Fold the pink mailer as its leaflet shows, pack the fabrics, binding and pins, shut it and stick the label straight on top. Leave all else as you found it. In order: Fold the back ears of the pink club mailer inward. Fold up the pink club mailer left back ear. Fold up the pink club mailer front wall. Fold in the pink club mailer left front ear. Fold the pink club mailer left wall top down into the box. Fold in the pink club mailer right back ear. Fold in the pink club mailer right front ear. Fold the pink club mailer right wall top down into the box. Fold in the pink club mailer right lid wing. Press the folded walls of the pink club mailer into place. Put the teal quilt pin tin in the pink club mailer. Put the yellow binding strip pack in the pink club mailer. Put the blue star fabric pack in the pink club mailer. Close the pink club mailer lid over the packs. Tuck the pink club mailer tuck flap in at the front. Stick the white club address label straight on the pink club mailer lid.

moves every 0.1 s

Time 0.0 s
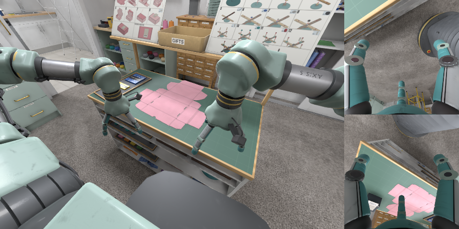C543 R536586313500600500410500544142t500418647i571541647m429541647e600536285 L450605345500600500590500456142t500582647i571459647m429459647e389528314 E526543

R500499498 L500498499
B500502500
B500508499
R500499499 B501517498
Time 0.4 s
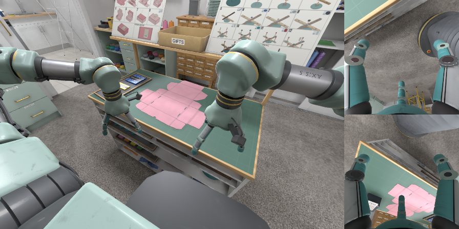C543 R535586313499600500410500544142t500418647i571541647m429541647e600536286 L449605345500600500590500456142t500582647i571459647m429459647e388528314 E526543

L498500499 B501527497
B502535497
B502543497
B502549496
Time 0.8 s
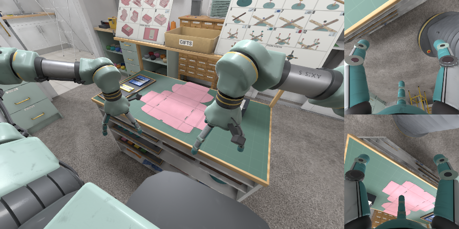C543 R536586313500600500410500544142t500418647i571541647m429541647e602536285 L449605345500600500590500456142t500582647i571459647m429459647e390528313 E526543

B502555495
B503559494
B503563494
B503565494
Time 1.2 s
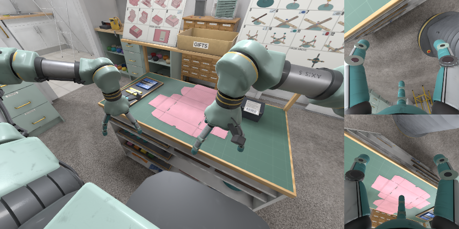C543 R536586313500600500410500544142t500418647i571541647m429541647e600536286 L449605345500600500590500456142t500582647i571459647m429459647e388528314 E526543

B503566494
B503566494
B503565494
B503562495
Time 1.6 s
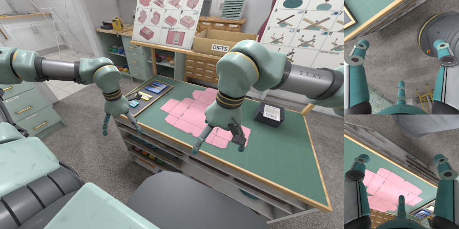C543 R536586312500600500410500544142t500418647i571541647m429541647e603536284 L450605345500600500590500456142t500582647i571459647m429459647e392528312 E526543

B503558495
B503554495
B502548495
B502541496
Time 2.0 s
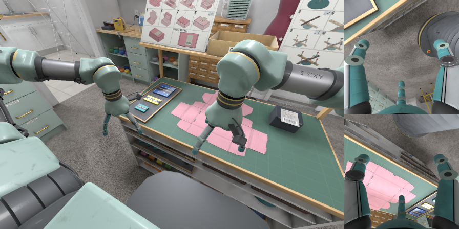C543 R536586312500600500410500544142t500418647i571541647m429541647e601536285 L450605344500600500590500456142t500582647i571459647m429459647e389528314 E526543

B501533497
B501524498
B501515499
B501507500
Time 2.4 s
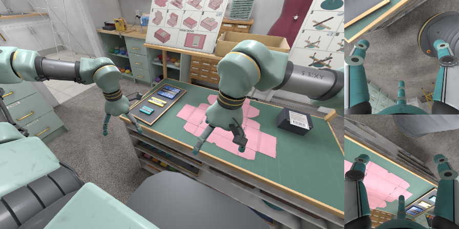C543 R537586312500600500410500544142t500418647i571541647m429541647e602536284 L450605344500600500590500456142t500582647i571459647m429459647e390528314 E526543

hold
hold
hold
hold
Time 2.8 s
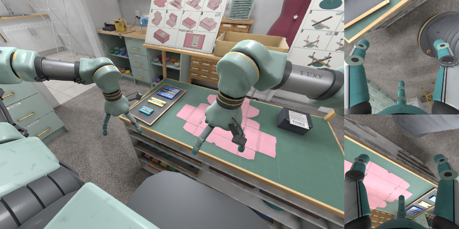C543 R536586313500600500410500544142t500418647i571541647m429541647e600536285 L449605345500600500590500456142t500582647i571459647m429459647e388528314 E526543

hold
hold
hold
hold
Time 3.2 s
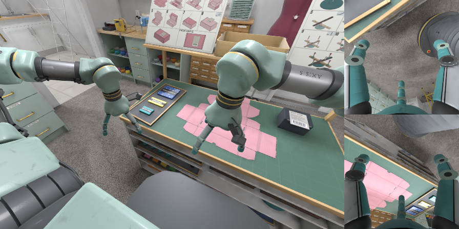C543 R536586313500600500410500544142t500418647i571541647m429541647e600536285 L450605345500600500590500456142t500582647i571459647m429459647e389528314 E526543

E493501
E471503
E440506
E415509
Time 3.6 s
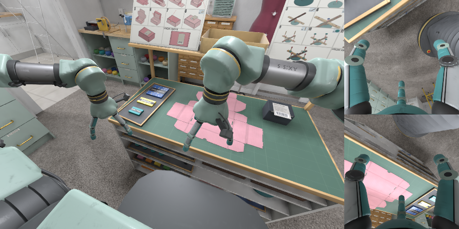C544 R524586317500600500405500532142t500418647i571541647m429541647e592536298 L434605337500600500595500468142t500582647i571459647m429459647e378528298 E518544

E407509
E422508
hold
hold
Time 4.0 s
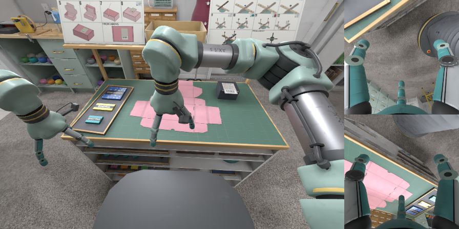C546 R498585320500600500400500503142t500418647i571541647m429541647e568535322 L406604313500600500600500497142t500582647i571459647m429459647e364527260 E502546

hold
hold
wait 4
L500498500501499500500
L498498501502496499500
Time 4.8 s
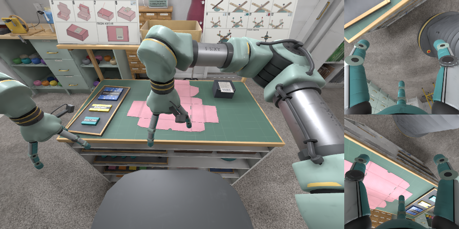C546 R496585320500600500400500500142t500418647i571541647m429541647e565535324 L404604310500600500600500500142t500582647i571459647m429459647e363527256 E500546

L495497503503492498500
L492497505504488496500e496506490
L490497508505484495500e496506489
L488496511506480493500e495510487
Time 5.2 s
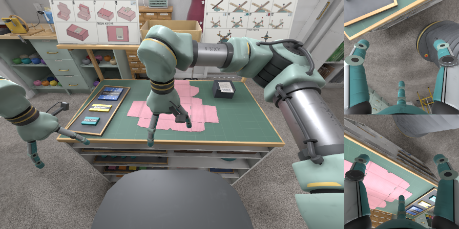C546 R496585320500600500400500500142t500418647i571541647m429541647e565535324 L402604312504600504599496512142t500582647i571459647m429459647e362529252 E500546

L487496513507476492500e493516484
L485497515508473490500e492522482
L484497518509470488500e492524481
L485498520509468485500e493530484
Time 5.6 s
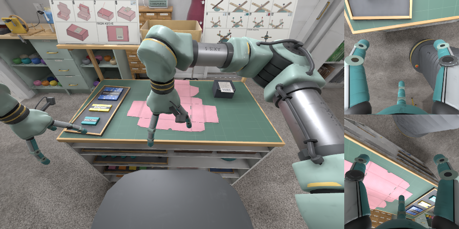C546 R496585320500600500400500500142t500418647i571541647m429541647e565535324 L397603318512598515591483539142t500582647i571459647m429459647e359536246 E500546

L486499523508467483500e493533485
L488501525508466480500e495538488
L491502528507466478500
L495502532506466476500
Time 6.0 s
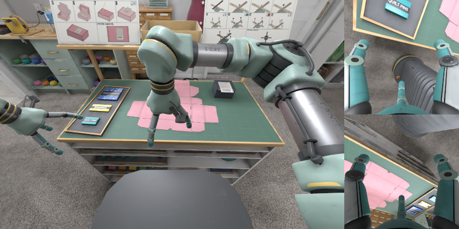C546 R496586320500600500400500500142t500418647i571541647m429541647e566535324 L393604327524592531563461567142t500582647i571459647m429459647e357548242 E500546

L499503535505468475500e501546507
L504503538504469474500e503547512
L510501542503471473500e506544519
L516498545502474472500e508542525
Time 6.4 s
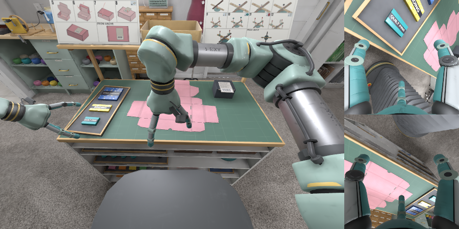C546 R496585320500600500400500500142t500418647i571541647m429541647e566535324 L394605340536581545522445581142t500582647i571459647m429459647e358562245 E500546

L522495548501476472500e511539532
L526493550500479473500e513533537
L530489551499481474500e515528540
L534485550499484476500e517523543
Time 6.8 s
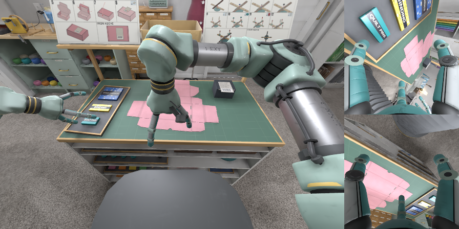C546 R496585320500600500400500500142t500418647i571541647m429541647e566535324 L402603357547568556483445582142t500582647i571459647m429459647e361573255 E500546

L536482548498487477500e518516544
L538479545498489479500e519512544
L537477542498490481500e519506542
L537476538498492484500e519503539
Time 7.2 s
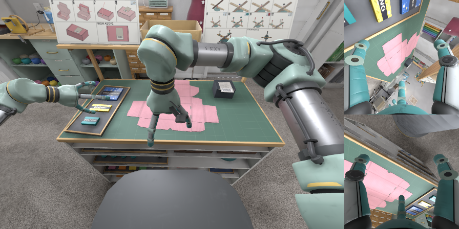C546 R496585320500600500400500500142t500418647i571541647m429541647e566535323 L414597373555557561459454579142t500582647i571459647m429459647e367578269 E500546

L534476534498493486500e518499536
L531477529498495488500e516497531
L527479523498496490500e515496528
L523481519499497492500e513496523
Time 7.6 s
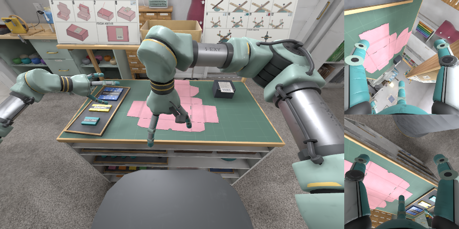C546 R496585319500600500400500500142t500418647i571541647m429541647e565535323 L424590384558550564447464577142t500582647i571459647m429459647e372577280 E500546

L518484514499498494500e510496517
L513489509499498496500
L508493504
hold
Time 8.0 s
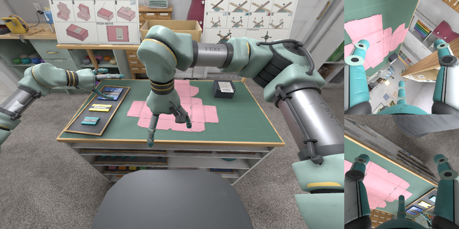C546 R496585319500600500400500500142t500418647i571541647m429541647e565535323 L429586388560548564444468576142t500582647i571459647m429459647e375575284 E500546

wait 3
L501498499
L501497499
L502496498
hold
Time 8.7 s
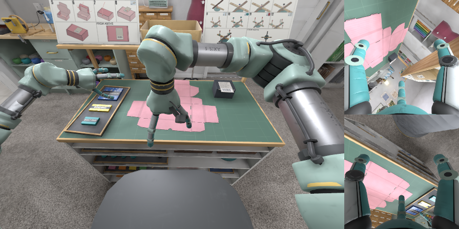C546 R496585319500600500400500500142t500418647i571541647m429541647e565535323 L429585388560548564444468576142t500582647i571459647m429459647e375575284 E500546

hold
hold
R507501518508493502500 L510503495i499500500m501500500
R514504538515486503500t500501500i499500500m501500500 L519508492t500499500
R520506554522481504500t500504501i494497502m506497502 L528513490t500495502i494504503m506503503
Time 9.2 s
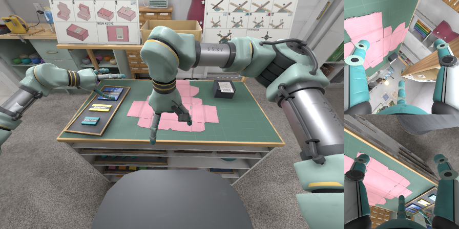C546 R497586324498600506400499494142t500418647i571541647m429541647e568534323 L431586387560548565443468576142t500582647i570459647m430459647e375576284 E500546

R523506558525479505500t500503500i498499500m502499500 L531514492t500497500i498501500m502501500
R524506559526478505500t500506502i493496503m507496503 L530515498t500495501i493504502m507504502
R525507558527477505500t500501499i500500499m500500499 L528515506t500499499i500500499m500500499
R527508558527476505500t500504501i495497502m505497502 L525515514t500497501i496502501m504502501
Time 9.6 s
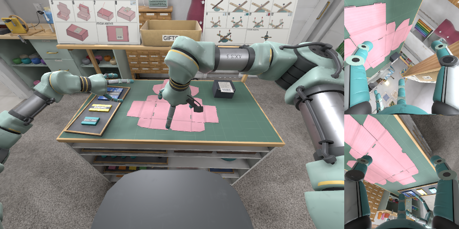C546 R503588342490595529404498473136t500423648i566538648m434538648e581536321 L440591386560548565443468576136t500577648i565462648m435462648e377579286 E500546

R528509557528476505500t500500499i502501498m498501498 L521515520t500491502i489507503m511507503
R530510557529476505500t500503501i497498501m503498501 L518513524t500499500i499501500m501501500
R531511555529475506500t500509501i488493502m512493502 L516512526t500495500i494504501m506504501
R534513554529475506500t500501500i501500500m499500500 L515511527500500500500t500503499i504497498m496498498
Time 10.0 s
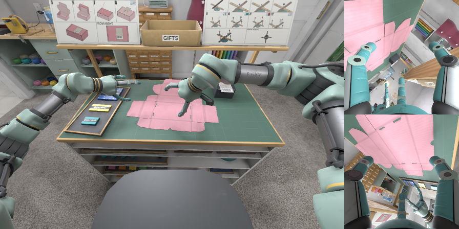C546 R513592365470579554417507445127t500427648i562536649m438536649e598547315 L447597393560548564444468576125t500572648i560465649m440465649e383582292 E500546

R538513552529475506500t500505500i494496501m506496501e549546470 L515511527t500496500i496502500m504502500
R543515547526478505500t500495498i506503497m494503497 L515512527t500503498i505497497m495497497
R547516544522482504500t500501499i499500499m501500499 L514512527
R549517542515488503500t500496499i506503498m495503498 L514511527500500500500t500504499
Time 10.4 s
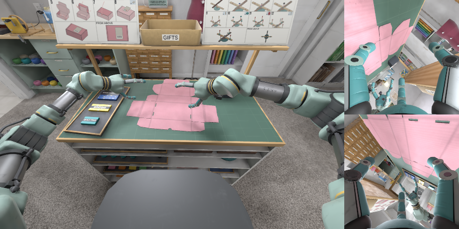C546 R525596382451559564433522429126t500428647i561535648m439535648e613560305 L451601403560548564444468576128t500573647i562464647m438464647e391584300 E500546

R549517543 L514511527
R548517543e501503499 L513512527
R546517543i501501499m498501499 L512512528
R545517544t500499500 L510513527
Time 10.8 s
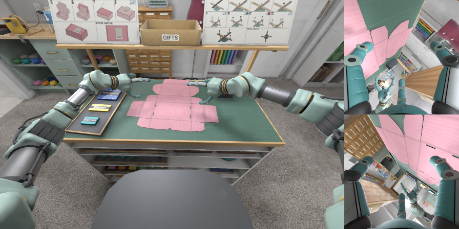C546 R541602396446554565437526427132t500426647i565537647m436537647e616563302 L456605412560548564444469577133t500575647i564463646m436463646e401584307 E500546

R542520544 L509516526
R533526545 L506518525
R523530543 L504518523
R511524531 L502514515
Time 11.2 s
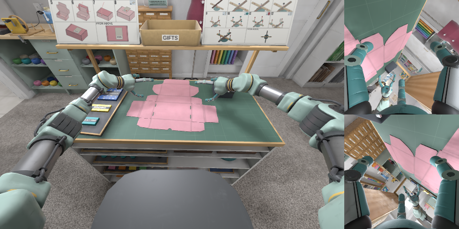C546 R552609410446554565437525427133t500425647i564537647m436537647e608570307 L458610420560548564444469577133t500575647i564463646m436463646e413583313 E500546

L501507507
hold
hold
hold
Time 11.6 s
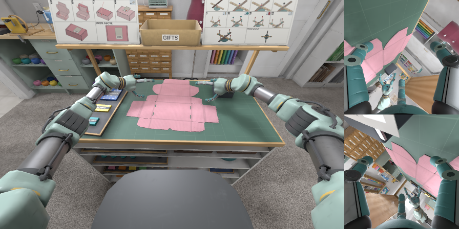C546 R554614416446553565437526427133t500425647i564537647m436537647e604573309 L458613424560548564444468577133t500575647i564463646m436463646e417583315 E500546

hold
hold
hold
R498497497 L499498497
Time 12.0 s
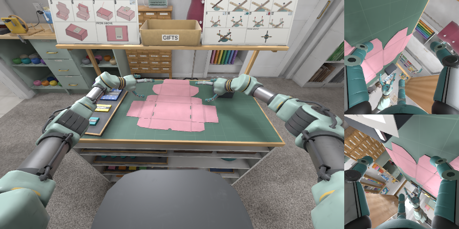C546 R554614416446554565437526427133t500425647i564537647m436537647e604573309 L458613424560548564444468576133t500575647i564463646m436463646e417583315 E500546

L499498496
hold
L500499497
hold
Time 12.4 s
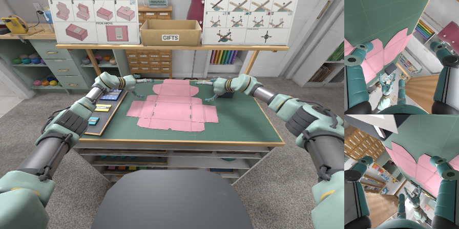C546 R554614415446554565437526427133t500425647i564537647m436537647e604573309 L458614423560548564444468576133t500575647i564463646m436463646e416583315 E500546

hold
hold
R496501498 L499501497
R494505497 L498505496
R493508497 L497508496
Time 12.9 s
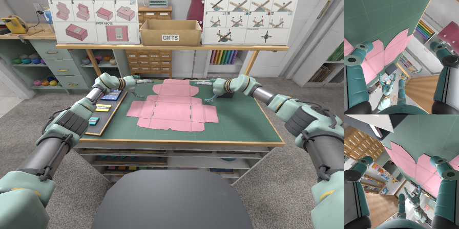C546 R553615415446554565437526427133t500425647i564537647m436537647e604573309 L458614423560548564444468576133t500575647i564463646m436463646e417583315 E500546

R496508498 L498508497
R498508498 L499507498
R499507498 L501507497
R496504496 L503504495
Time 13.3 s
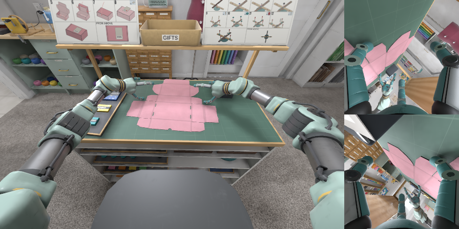C546 R552618415446554565437526427133t500425647i564537647m436537647e603575309 L457618423560548564444469576133t500575647i564463646m436463646e417585314 E500546

R493501493 L505501492
R490501491i502501500 L507500490i502499500
R490500491i503502499 L507500489i503498500
Ri504503499 L506499491
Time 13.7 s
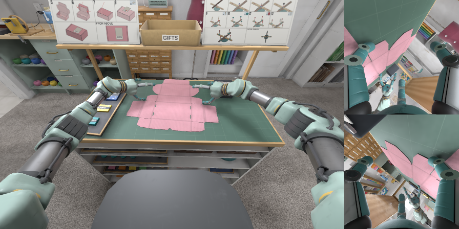C546 R550619414447554565437526427130t500425647i561535648m436537647e604575309 L459618421560548564444468576131t500575647i562465647m436463646e415587313 E500546

R495499496i505504498 Li504496499
R498499497500500501500i505505498 Li505495498
Ri506505498 L501500498
Ri506505498 Li506495498
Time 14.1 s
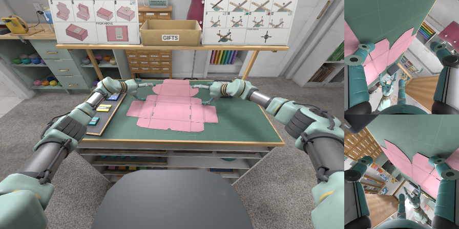C546 R549618413446553565437526427131t500425647i563535647m436537647e604574309 L460618420560548564444468576131t500575647i562465648m436463646e414587312 E500546

R499500498i506506498 Li506494498
Ri506506498 Li507494497
Ri507506498
R498501493498498500500 L501501491498502500500i508493497
R497502483495494500500i507506497 L502502479494505500500
R496503473493491500500i508507497 L502503468491508501500i508493497
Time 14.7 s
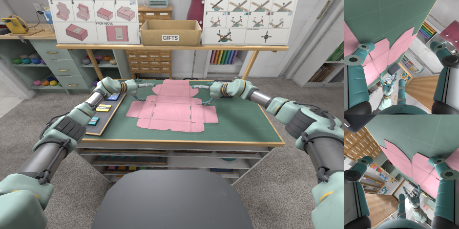C546 R549618412446554564438525426131t500425647i563535648m436537647e605574308 L460618419560549563445468577131t500575647i563465647m436463646e413587312 E500546

R495504467491489499500i508507496 L503504461489510501500i509492497
R494504465491490498500i509508496 L503505459488510502500i509492496
R494505464490490498500 L504505458488509503500i509491496
R494505464491491497500i509508496 L504506458488508503500i510491496
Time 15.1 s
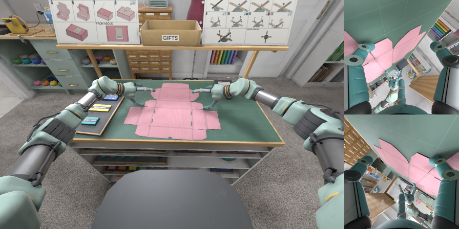C546 R547619401440561552448519417132t500425647i563536647m436537647e609572306 L461619406565557549455478586131t500575647i562465647m436463646e405586308 E500546

R494505464491492497500i510508496 L505506458489506504500i511490496
R494506463491492496500 L505506457489505505500i511490495
R493506463491492496500i510508496 L505507457489505505500i512490495
R493506463491492496500i511508496 L505507456489505505500i512490495
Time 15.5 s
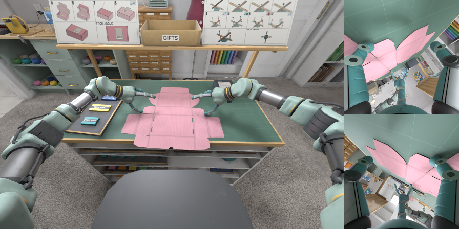C546 R545620390438568540456513411132t500425647i563537647m436537647e613569304 L462620393565566538461485591132t500575647i562463647m436463646e398584305 E500546

R493506462491493495500 L505508457490504506500i513491495
R494506466493494496500 L504507461492503505500
R496506474495495497500i511507496 L503507470494502504500
R497505483497497498500 L502506481496502502500i514491494
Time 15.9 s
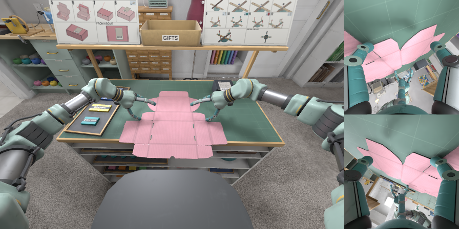C546 R544621380439574530463507407133t500425647i564538647m436537647e615566303 L464622381561573529466492594132t500575647i562462647m436463646e393582302 E500546

L501505490
Ri512506496 Li515492494
Li516492494
Ri512506496
Li517492494
